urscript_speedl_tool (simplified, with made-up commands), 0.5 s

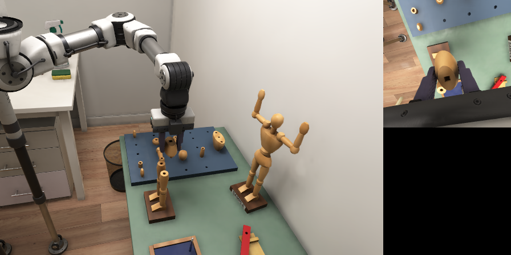R -7 489 576, 0 100 0, 96 0 29, 37. Base. Camera 1457, 7 58 81, 99 -11 0

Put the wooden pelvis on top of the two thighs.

speedl(in_tool([-0.085, -0.054, -0.006, 0.00, 0.00, 0.00]), a=5)
rq_move(191)
set_base([0.000, 0.000, 0.000])
